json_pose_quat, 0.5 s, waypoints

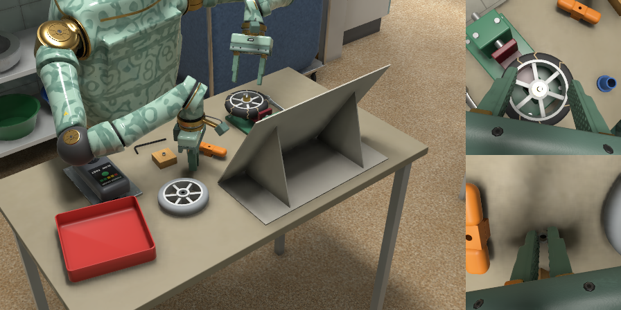R 476 -140 836, -1 0 -100, 51 -86 -1, 12. L 434 127 955, 26 -51 -82, -90 -44 -1, 60. Camera 1387 -1023 1799, -53 60 -60, 76 65 -1
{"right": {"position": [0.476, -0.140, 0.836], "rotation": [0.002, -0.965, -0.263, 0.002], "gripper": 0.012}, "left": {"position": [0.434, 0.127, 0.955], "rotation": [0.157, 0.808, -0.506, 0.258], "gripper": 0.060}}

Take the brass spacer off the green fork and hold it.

{"right": {"gripper": 0.000}, "left": {"position": [0.433, 0.126, 0.904], "gripper": 0.038}}
